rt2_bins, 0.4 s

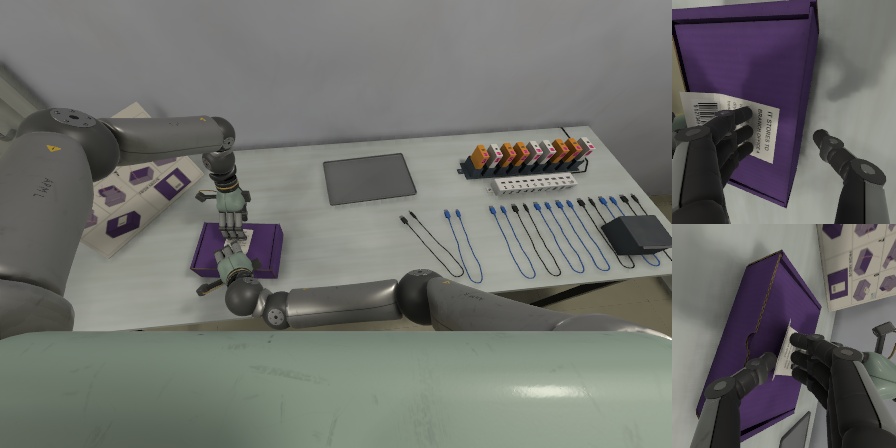R 406 290 113, 63 44 -63, 54 33 77, 15, tips 0 -18 145, 23 16 146, 0 15 147, -23 15 147. L 525 300 82, -31 1 -95, 95 -2 -31, 69, tips 0 44 145, 23 -44 146, 0 -43 146, -23 -44 146. Base. Head 0 60. Camera 119 1 802, 50 0 -87, 0 -100 0

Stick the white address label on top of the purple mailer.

0 125 127 129 129 146 128 225 128 128 128 128 128 128 128 128 128 128 128 128 128 128 128 128 128 128 146 128 128 128 128 129 128 128 129 128 128 130 128 128 128 128 128 128
